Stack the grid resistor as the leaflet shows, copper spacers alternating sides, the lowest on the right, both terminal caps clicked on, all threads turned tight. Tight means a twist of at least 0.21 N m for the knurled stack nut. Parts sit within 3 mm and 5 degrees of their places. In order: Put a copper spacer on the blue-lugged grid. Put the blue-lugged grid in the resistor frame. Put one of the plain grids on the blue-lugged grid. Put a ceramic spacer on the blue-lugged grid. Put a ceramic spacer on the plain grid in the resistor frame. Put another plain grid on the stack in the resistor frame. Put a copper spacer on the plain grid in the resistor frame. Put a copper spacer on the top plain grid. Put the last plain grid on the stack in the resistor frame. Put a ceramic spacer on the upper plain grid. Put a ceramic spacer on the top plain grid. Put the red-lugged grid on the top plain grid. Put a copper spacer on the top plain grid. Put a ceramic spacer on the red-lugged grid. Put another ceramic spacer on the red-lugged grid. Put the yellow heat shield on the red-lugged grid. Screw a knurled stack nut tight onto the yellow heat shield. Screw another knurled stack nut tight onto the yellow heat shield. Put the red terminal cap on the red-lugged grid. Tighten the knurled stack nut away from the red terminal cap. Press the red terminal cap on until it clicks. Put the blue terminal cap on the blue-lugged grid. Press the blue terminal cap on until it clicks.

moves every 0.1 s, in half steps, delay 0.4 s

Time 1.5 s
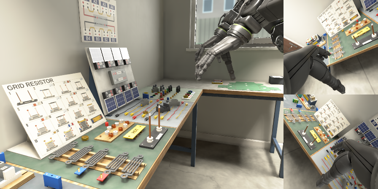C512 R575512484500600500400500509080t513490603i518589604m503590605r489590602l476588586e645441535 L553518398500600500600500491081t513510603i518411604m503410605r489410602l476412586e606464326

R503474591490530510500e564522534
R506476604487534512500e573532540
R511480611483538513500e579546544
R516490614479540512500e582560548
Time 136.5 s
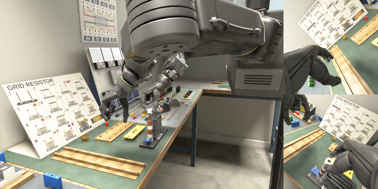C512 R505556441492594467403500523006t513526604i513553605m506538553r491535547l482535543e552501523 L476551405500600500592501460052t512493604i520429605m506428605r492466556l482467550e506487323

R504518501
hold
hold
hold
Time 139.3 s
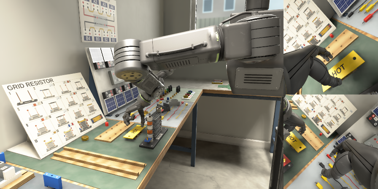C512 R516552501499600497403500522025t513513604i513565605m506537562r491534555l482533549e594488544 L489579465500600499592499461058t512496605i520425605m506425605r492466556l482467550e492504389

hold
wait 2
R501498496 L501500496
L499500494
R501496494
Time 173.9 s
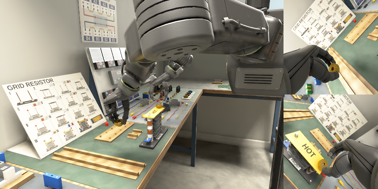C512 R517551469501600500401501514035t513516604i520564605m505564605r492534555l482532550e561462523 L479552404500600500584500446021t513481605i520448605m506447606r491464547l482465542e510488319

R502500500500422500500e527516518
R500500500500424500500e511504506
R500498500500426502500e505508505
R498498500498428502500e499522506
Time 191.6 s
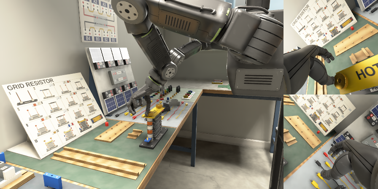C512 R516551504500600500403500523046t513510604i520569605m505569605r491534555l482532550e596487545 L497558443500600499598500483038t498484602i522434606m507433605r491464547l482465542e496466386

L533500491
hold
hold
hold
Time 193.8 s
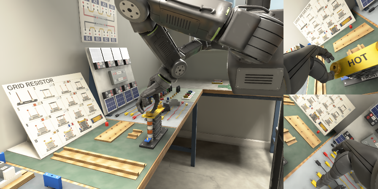C512 R516551504500600500403500523060t512489603i513587604m505536562r491534555l482532550e596487545 L505557441500600499599500486027t505473601i522434606m507433605r491464547l482465542e497465389

R462516494t500514501i500490501 L502512500502502500500t510527503i498493499m498494500
R435528490500504500500t500515501i500488501 Lt512530502m499494500
R413538485500506500500t500513500i500491499 L500500498t504512500
R398544480500508500500t500511500i500492499 L503484497t499499500r500500502l500500501
R388548478500510500500t500506500i500492500e383518456 L503472497t497494500l500500501
R384550477502510502500t500504500i500495500e381522446 L503460497500498502500r500500502l500500501
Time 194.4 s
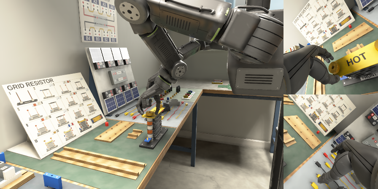C512 R514552504500600500403500524049t513497604i513582606m505536562r491534555l482532550e593487544 L505558441500600499599500486043t511487604i520431606m505431605r492466551l482467546e497465390

R382550479502510502500t500501500i500498500 L502456498l501500501
R382550479502510502500t500506499i500494499m500500499r500500499l501501499 L502466498r500500501l501500501
R380550478500510502500t500499500i500499500m500501500r500500501l501500500 L502480498500500500500l500500501
R382552479500510502500t500505500i500494500m500500499r500500499 Ll500500501
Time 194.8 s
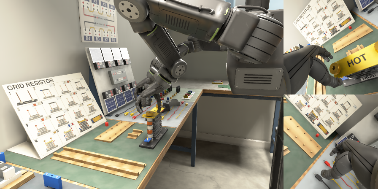C512 R498559502501600500404501528029t513511604i513569605m505536562r491534555l482532550e577489540 L505556441500600500599500485057t514497604i520427605m505427605r492466554l482467548e497464389

R381550480502510502500t500498500i500502500m500500501r500500501e411546411
R387548482502508502500t500499500e416548404
R395544483502508502500e425550400
R416536484i500501500e440546409
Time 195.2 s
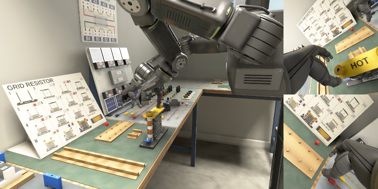C512 R476569499501600500406501533024t513514604i513564605m505537562r492534555l482533550e559494530 L505551441499600500599501486055t513495604i520427605m505427605r492466555l482467549e498461387

R437528488502506502500
R463516492 L502500498
hold
hold
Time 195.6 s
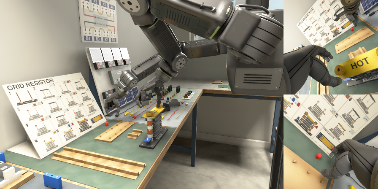C512 R458577496502600500407502538025t512513604i513566605m505536563r492534556l482532550e545501515 L505551441500600500599500486055t513495604i520427605m505427605r492466555l482467550e498460387

R502498500500500502500
hold
hold
hold
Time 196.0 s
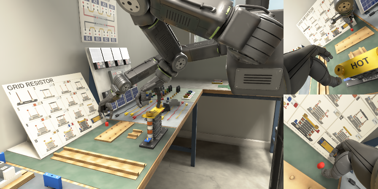C512 R451580495501600500408501540025t512513604i513566605m505536563r492534556l482532550e540506506 L505551441500600500599500486055t513495604i520427605m505427605r492466555l482467550e498460387

hold
R502498500
L502498500
hold
R502498500
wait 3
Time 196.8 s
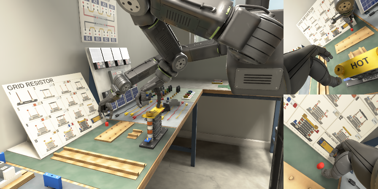C512 R451580495500600500408500540025t512513604i513566605m505536563r492534556l482532550e540506506 L505551441500600500599500486055t513495604i520427605m505427605r492466555l482467550e498460387

R505510495t500505500i500495500 L504516499t499493500i500506500m500505500
R506522493 L504532499
R506532493502500500500i500496500 L504542499i500506500m500505500
R505534495t500504500i500496500 L502542498t500498500i500501500m500501500e490530516
R505530497t500504500i500496500 L502528498t501494500i500503500m500503500r500500499l500500499e495520513
R505522497i500496500 Lt500499500i500500501m500501500r500500501l500500501e497510505
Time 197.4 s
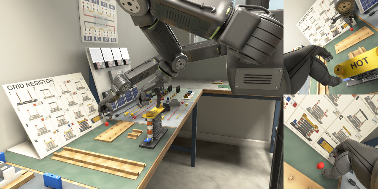C512 R451580495500600500408500540022t512515604i513563605m505536563r492534556l482532550e540506506 L505552441500600500599500486049t513491604i520430605m505429605r492466555l482467550e498461388

Rt500504500i500496500 Lt500495500i500503500m500503500r500500499l501500500
Rt500504500i500496500 Lt500502500i501500500m500501500r500500501l500500501
R502500498t500504500i500496500
Rt500504500i500496500 Li500499500
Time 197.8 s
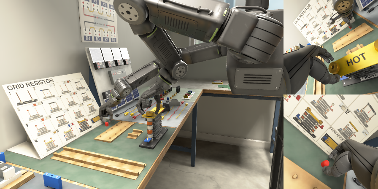C512 R452586494500600500408500540014t513520604i513558605m505536563r492534556l482532550e540509504 L505558441500600500599500486040t513486604i520434605m505433605r492466555l482467549e497465390

Rt500504500i500496500 L500500500
R502496498t500504500i500495500
R506484499t500503499i500496499m500500499r500500499
R513470499500498502500t500508497i501492497m500500498r500500498l500500498
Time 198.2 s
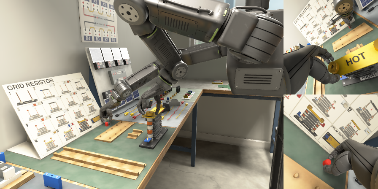C512 R452587494500600500408500540008t513524604i513554605m505536563r492534556l482532550e540511503 L506558441500600500599500486039t513486604i520435605m505434605r492466556l482468550e497466391

R533456501500492502500t501513495i502488495m500500497r500500497
R559450501500484500500l501500498
R588444501500478500500t501513496i502488496m500500497r500500498l501500498e554442591
R610440501500474500500r500500498e569438599
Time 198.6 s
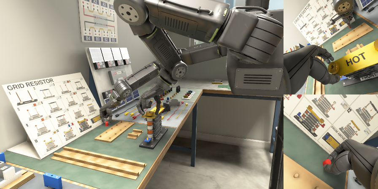C512 R452586494500600500408500539006t513526605i513552606m505536562r492534555l482532550e540510504 L505558441500600500599500486040t513487604i520435605m505434605r492466556l482467550e497466391

R621438500498472500500m500500497r500500498l500500498e581436597
R625436498498470498500
R625436498498468498500m500500497r500500498l500500498
R625436498500468498500
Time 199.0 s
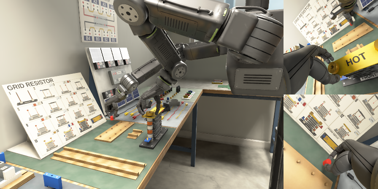C512 R461578494499600501405499532004t513527604i513551605m505537559r492534553l483533547e545504514 L505558441500600500599500486040t513487604i520435605m505434605r492466556l482467550e497466391

R625436498498468498500m500500498r500500498l500501498
R625436498498470498500e605456555
R621438500498470498500m500501498r500501498
R613444498500472498500
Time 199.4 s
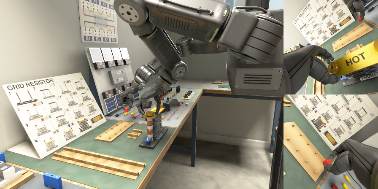C512 R481568494499600501401498515004t513527604i513552605m505537556r492533550l482533545e559494529 L505558441500600500599500486040t513487604i520435605m505434605r492466556l482467550e497466391

R593454498500476498500
R570466497500482498500
R542478497
hold
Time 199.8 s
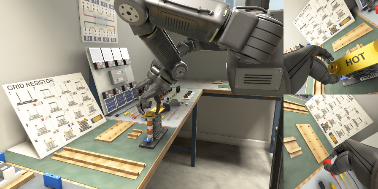C512 R500558494498600500400498499004t513527604i513552605m505537554r492534548l482534544e576487539 L505558442500600500599500486040t513487604i520435605m505434605r492466556l482467550e497466391

hold
R502498498498500498500
hold
hold
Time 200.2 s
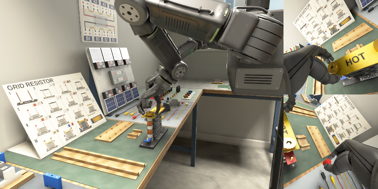C512 R511553494499600500401499489005t513527604i513552605m505538553r492534548l482534544e589485543 L506558442500600500599500486040t513487604i520435605m505434605r492466556l482467550e496466391

hold
hold
Le487524485
Lt500499500i500501500m500501500e479540473
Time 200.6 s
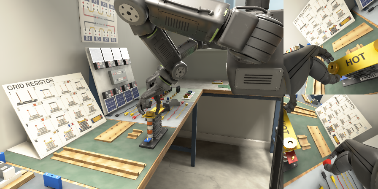C512 R512552494500600500401500489005t513527604i513552605m505538553r492534548l482534544e590485543 L505558442500600500599500486040t513487604i520435605m505434605r492466556l482467550e497466391

R501500496 L503500497502500498500t500495500i500505500m500505500
L501500496
Lt500496500i500505500m500505500e499500496
L502498498500502500500t500496500i500505500m500505500
L502498498i500504500m500505500
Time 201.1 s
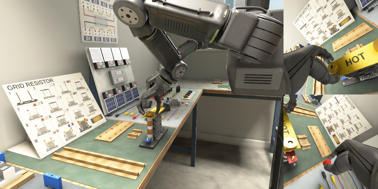C512 R512552494500600499401500489005t513527604i513552605m505538553r492534548l482534544e590484543 L506558442500600500599500486040t513487604i520435605m505434605r492466556l482467550e495469389

Lt500496500i500502500m501500500
Lt500496500i500499500m500499500
Lt500496500
Lt500498500i500503500m500503499
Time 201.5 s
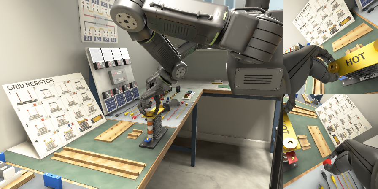C512 R512552494500600500401500489005t513527604i513552605m505538553r492534548l482534544e590485543 L505558441500600500599500485029t513482604i520441605m505440605r492466556l482467550e494470387

Lt501487497i499510498m500510497r500500498l501499498
L500500498500510500500t502477492i498515496m499515495e502488498
L500500498500524500500t503472488i498516495m499516494r500500497e504480491
L503498497500538500500t503471487i498515495l501500498
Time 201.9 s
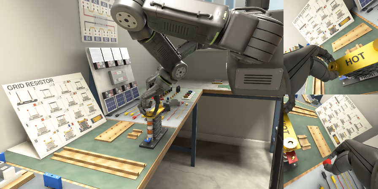C512 R512552494500600500401500489005t513527604i513552605m505538553r492534548l482534544e590485543 L506558441500600500599500485026t513478604i520440605m505440606r492466556l482467550e494470387

L501498496500546500500t503469486i498515495m500516493r500500498
L501498496500548500500r500500498l500500498
L500498498500550500500i497515494r500500498l500500498
L500498498500550500500r500500498l500500498e491508447
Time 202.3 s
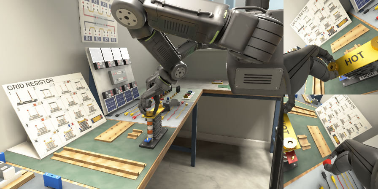C512 R511552494500600499401500489005t513527604i513552605m505538553r492534548l482534544e590485543 L506558442500600500598500480021t513477604i520444605m505442605r492466554l482467549e495469387

L500498498502550500500e487520436
L500498498502548500500r500500498l500500498e486530432
L500498498502548500500e490530434
L500498498500550500500e495528440
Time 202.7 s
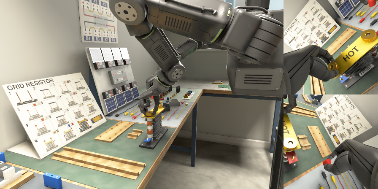C512 R512552494500600500401500489005t513527604i513552605m505538553r492534548l482534544e590485543 L506558441500600500588500452020t515476604i520444605m505443605r492466551l482467546e494467382

L502498498500550500500t499469486r500499499l500499499e497526440
L500498498502550500500e499524440
L500498498502550500500e501522449
R502498498 L500498498502548500500e502516453
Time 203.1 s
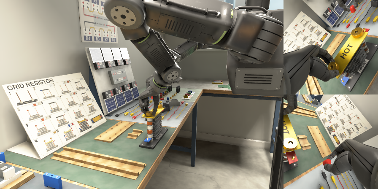C512 R512552494500600500401500489005t513527604i513552605m505538553r492534548l482534544e590485543 L506558441500600500571500430020t516476604i519444605m505443605r492466549l482467544e492470372

L500498500500548500500t498470486r500499499l500499500e502512462
L502498500500550500500
L502498500500550500500e504496482
L502500500500550500500e504488493
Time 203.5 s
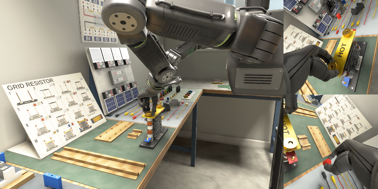C512 R512552494500600500401500489005t513527604i513552605m505538553r492534548l482534544e590485543 L506558441500600500549500413020t516476604i519444605m505443605r492465548l482466543e492474362

L502500500500550500500e504480501
L502500498500550500500t497469485i499515495e506464518
L502500498500550500500e510444539
L507500497500550498500e517426563
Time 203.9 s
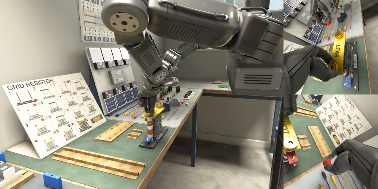C512 R512552494500600500401500489005t513527604i513552605m505538553r492534548l482534544e590485543 L506558441500600500523500403020t515476604i519444605m505443605r492464547l482465543e492475357

L503500505502544500500e506466538
L499498504502542502500e490540481
L498498502502544502500t499470486i497512496
L498498500502544500500
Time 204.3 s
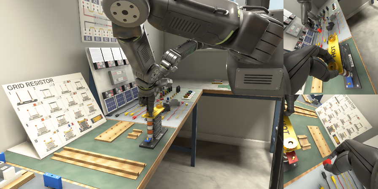C512 R512552494500600500401500489005t513527604i513552605m505538553r492534548l482534544e590485543 L506558441501600499495499400019t514476604i521445605m505443605r492464547l482465543e493471359

L500498500502538498500t497468485m500513494
L500498500500528500500
L500498500500522500500
L502498500500518500500
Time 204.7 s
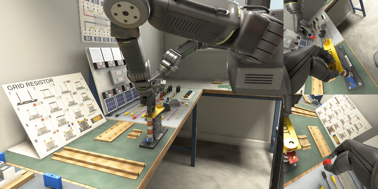C512 R512552494500600500401500489005t513527604i513552605m505538553r492534548l482534544e590484543 L506558441500600500472500404019t515477604i520446605m505444605r492464547l482465543e493471360

L502498500500518500500
L500498500500518500500t495469485
L502498502500518500500
L502498502500518500500
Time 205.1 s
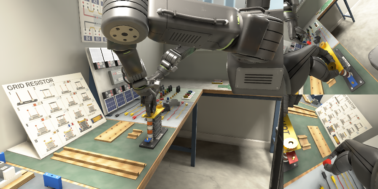C512 R512552494500600500401500489005t513527604i513552605m505538553r492534548l482534544e590484543 L506558441500600500458500409019t515477604i520446605m505444605r492464547l482465543e492480356

L502498502500518500500
L502498502500518502500
Rt502512497i502487496r500501499l500501499 L502498502500518500500
L502498502500518500500t494469485
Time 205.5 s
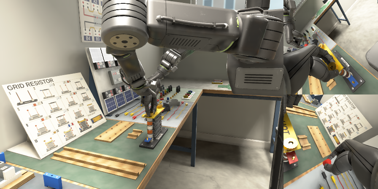C512 R512552494500600500401500489005t513527604i513552605m505538553r492534548l482534544e590484543 L506558441500600500449500414019t515477604i520446605m505444605r492464547l482465543e491483355

L502498502500518500500
L502498502500518500500
Rr499501500l500501500 L502498502500518502500
L502498502500518502500t493469485
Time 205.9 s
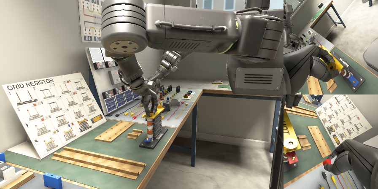C512 R512552494500600500401500489005t513527604i513551605m505538553r492535547l482534543e590484543 L506558441500600500441500419019t515476604i520445605m505444605r492464547l482465543e491485356

L502498502500518500500
L502498502500518500500
L502498502500518500500
L502498502500518502500
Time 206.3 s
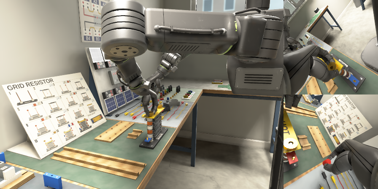C512 R512552494500600500401500489005t513527604i513551605m505538553r492535547l482535543e590484543 L505558441501600500434501425019t515476604i520445605m505444605r492464547l482465543e491487357

L502498502500520502500t492469485m500513495
L502498502500520500500
L502498502500518500500e497504514
L502498502500516500500
